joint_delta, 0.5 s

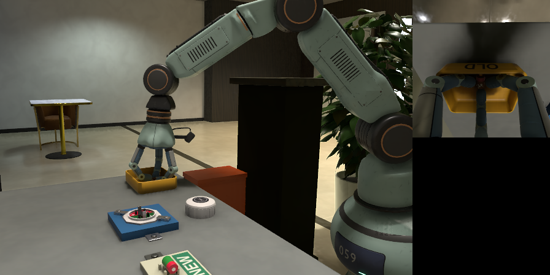R joints 30 25 90 10 51 -96, 471 -264 9, 10 0 -99, 49 87 5, 17, tips 0 -20 133, 15 9 133, -11 6 130. Torso joints 202. Camera 743 546 270, -45 -87 -17, -89 46 0

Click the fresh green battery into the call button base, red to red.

R500500500500500500505i502501500m495503502
